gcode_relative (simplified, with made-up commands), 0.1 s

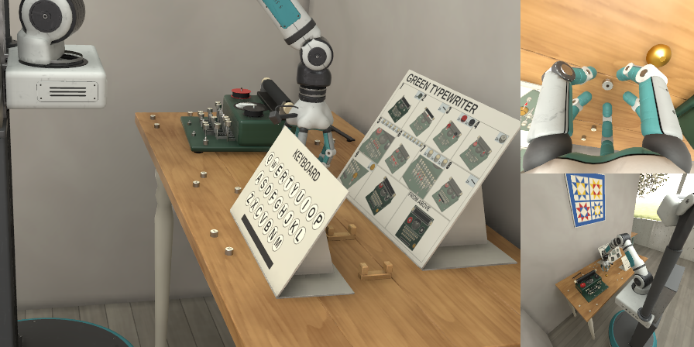R 607 -148 34, 0 0 -100, 57 82 0, 58, tips 0 -39 147, 34 -11 147, 21 29 147, -21 29 147, -34 -11 147. Base. Camera 29 -1715 580, 27 90 -33, 96 -27 7

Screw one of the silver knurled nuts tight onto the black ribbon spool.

G91 G1 X0.0 Y0.0 Z0.0 A0.0 B0.0 C0.0 S52.5
M100 (thumb) 0.0 1.9 -0.1
M100 (ring) 0.2 -1.5 0.0
M100 (little) -0.4 1.0 0.0
